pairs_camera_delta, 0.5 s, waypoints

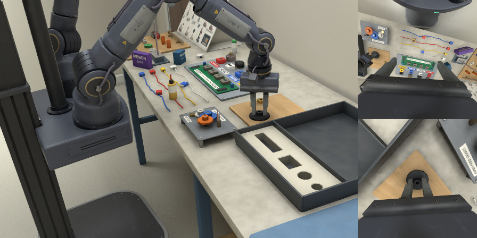R 251 -26 1238, 9 88 47, -95 -6 30, 23. L -52 -393 1312, 10 88 47, -46 -38 80, 110. Camera 616, -10 -88 -47

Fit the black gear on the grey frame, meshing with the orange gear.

R: position x=-2 y=-15 z=-8 grip=-23 | L: position x=+0 y=+0 z=+0 rotation rx=+0.0 ry=+0.0 rz=-0.1
